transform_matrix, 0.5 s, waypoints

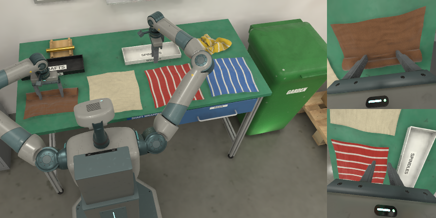R 588 -357 990, 0 0 -100, 100 1 0, 43. L 517 241 876, 1 0 -100, 3 100 0, 104. Base. Camera -653 -50 2195, 58 -18 -80, -23 -97 5
right matrix: -0.006 1.000 0.003 0.588 1.000 0.006 -0.001 -0.357 -0.001 0.003 -1.000 0.990; gripper: 0.043
left matrix: -1.000 0.029 0.005 0.517 0.029 1.000 0.004 0.241 -0.005 0.004 -1.000 0.876; gripper: 0.104
base: 0.000 0.000 0.000

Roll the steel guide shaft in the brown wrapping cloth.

right matrix: -0.006 1.000 0.002 0.588 1.000 0.006 -0.001 -0.357 -0.002 0.002 -1.000 0.990
left matrix: -1.000 0.030 0.005 0.515 0.030 1.000 0.001 0.242 -0.005 0.001 -1.000 0.895
